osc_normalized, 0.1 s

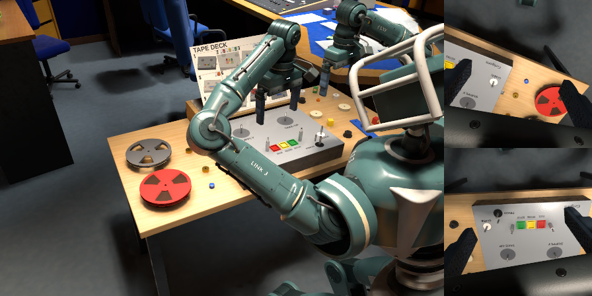R 331 -123 381, 0 0 -100, 0 100 0, 110. L 333 114 373, 0 0 -100, 0 100 0, 110. Base. Camera -236 692 838, 66 -46 -59, -58 -81 -2

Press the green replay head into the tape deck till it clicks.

[0.000, 0.000, 0.000, 0.000, 0.000, 0.000, -1.00, 0.000, 0.000, 0.000, 0.000, 0.000, 0.000, -1.00, 0.007, -0.053, 0.030]
